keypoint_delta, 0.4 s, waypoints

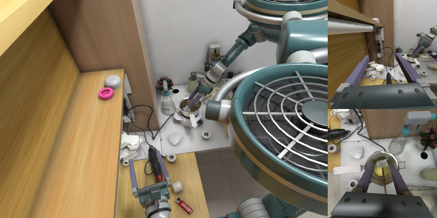R 50 716 755, -55 83 6, 11 0 99, 47. L -128 561 343, -28 0 96, 96 0 28, 80. Camera 852, -9 70 71, 99 12 0

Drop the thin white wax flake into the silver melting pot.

R528443496500500501500500501 L500500500
